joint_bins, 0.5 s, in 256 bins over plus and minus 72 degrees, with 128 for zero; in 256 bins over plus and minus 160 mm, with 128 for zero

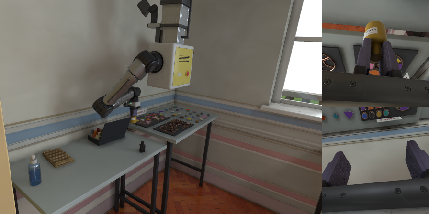R joints 121 73 -84 140 -57 105 -109, 281 -300 1419, 0 0 -100, 0 100 0, 94. L joints 34 27 -80 127 39 -103 -9, 261 53 1013, 0 0 -100, 99 -15 0, 17. Torso joints 561. Base. Camera -643 1210 1476, 48 -84 -26, -85 -52 7

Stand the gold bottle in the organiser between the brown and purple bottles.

128 128 128 128 128 128 128 255 133 152 138 126 140 142 108 1 128 128 128 128
